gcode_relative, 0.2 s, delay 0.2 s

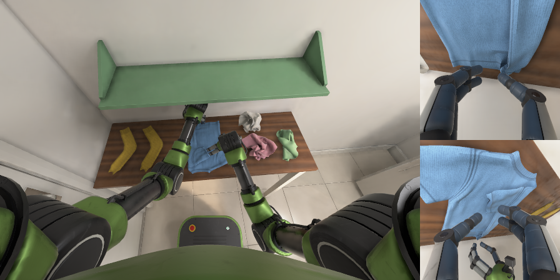R 493 -20 884, 17 48 -86, -63 73 28, 27, tips 0 -22 145, 12 22 146, -12 21 146. L 691 71 867, 33 -24 -91, 10 97 -22, 27, tips 0 23 146, 12 -21 147, -12 -21 147. Base. Camera 103 0 1612, 52 0 -85, 0 -100 0

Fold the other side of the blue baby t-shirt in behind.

T1 G91 G1 X0.8 Y-30.1 Z5.5 A-2.5 B-0.6 C0.4 S26.4
T2 G91 G1 X-23.3 Y-5.4 Z0.6 A1.4 B-2.2 C-1.2 S26.9
